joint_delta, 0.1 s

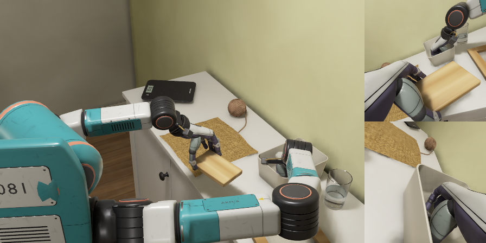R joints 58 96 -65 84 101 -38 -8, 468 -637 2, 0 0 -100, 99 -14 0, 0, tips 18 38 104, 20 54 103, 6 33 76, -8 29 69, -17 31 61. L joints 103 -21 -86 66 81 -55 41, 440 -393 123, -19 -17 -97, -59 81 -2, 78, tips 15 0 123, 21 -93 122, 4 -93 123, -12 -92 120, -27 -85 106. Torso joints 260. Camera -577 -269 953, 83 -4 -56, -6 -100 -1

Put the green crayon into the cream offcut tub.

R500500500500500500500501t500498500i500501500m500500501r500500501l500500501 L497503498504497502502485t502455491i499532499m500511500r500505500l500500500
